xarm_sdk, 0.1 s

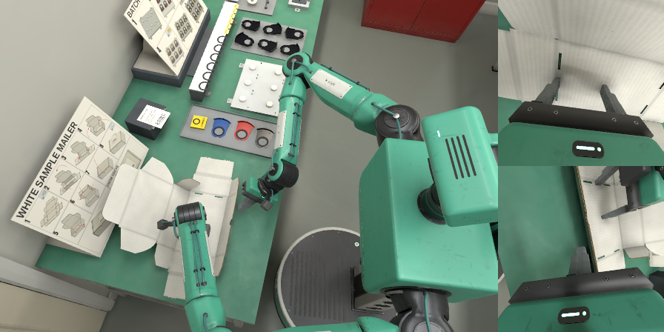R 471 -112 51, 56 28 -78, 82 -9 56, 0. L 602 -2 15, 0 0 -100, -3 -100 0, 80. Base. Camera 425 306 1143, 3 -47 -88, -99 -11 2
right.set_servo_cartesian([470.7, -112.1, 50.7, 144.0, -16.3, 95.5])
right.set_gripper_position(0)
left.set_servo_cartesian([602.0, -1.7, 14.8, -180.0, 0.0, -1.8])
left.set_gripper_position(621)
base.move(0.0, 0.0, 0.0)

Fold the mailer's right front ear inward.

right.set_servo_cartesian([468.5, -160.4, 34.3, 145.2, -11.1, 91.7])
left.set_servo_cartesian([599.4, -0.3, 2.0, -179.9, 0.4, -2.6])
left.set_gripper_position(626)
base.move(-0.2, 0.1, 0.0)
